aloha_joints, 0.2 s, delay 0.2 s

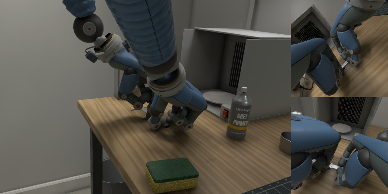R joints 79 -19 46 35 84 21 -97, 816 296 4, -4 40 -91, 100 8 0, 0, tips 29 57 176, 33 91 179, 11 72 101, -18 68 90. L joints 109 18 4 91 -28 26 -6, 788 356 24, 16 2 -99, -95 27 -15, 0, tips 37 -70 129, 32 -77 198, 11 -70 120, -18 -64 107. Torso joints 319. Camera 427 -309 335, 44 84 -33, 89 -44 6
[1.910, 0.317, 0.067, 1.585, -0.497, 0.456, -0.102, 0.00, 0.037, -0.070, 0.129, 0.032, -0.077, 0.198, 0.011, -0.070, 0.120, -0.018, -0.064, 0.107, 1.379, -0.339, 0.809, 0.608, 1.458, 0.362, -1.700, 0.00, 0.029, 0.057, 0.176, 0.033, 0.091, 0.179, 0.011, 0.072, 0.101, -0.018, 0.068, 0.090, 0.319]

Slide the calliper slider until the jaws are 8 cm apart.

[1.909, 0.306, 0.067, 1.585, -0.486, 0.458, -0.102, 0.00, 0.037, -0.071, 0.128, 0.031, -0.078, 0.199, 0.011, -0.070, 0.120, -0.018, -0.064, 0.106, 1.377, -0.340, 0.809, 0.607, 1.458, 0.361, -1.701, 0.00, 0.031, 0.067, 0.172, 0.034, 0.082, 0.174, 0.011, 0.072, 0.101, -0.018, 0.068, 0.090, 0.319]
